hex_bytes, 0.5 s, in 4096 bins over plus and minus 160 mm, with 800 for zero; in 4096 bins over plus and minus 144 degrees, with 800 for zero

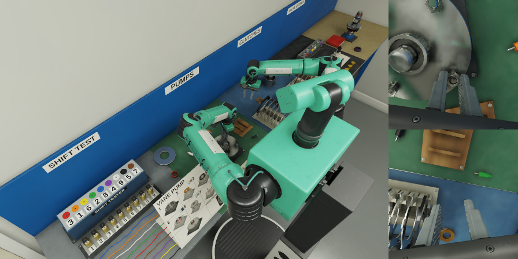R 306 1074 1147, 0 100 0, -92 0 39, 32. L 158 1193 945, -1 100 0, -37 0 93, 16. Base. Camera 1273, -2 77 64, 100 2 0

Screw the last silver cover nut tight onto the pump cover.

800800800800800800B638057FE81C7FE7FF881FFF800800800
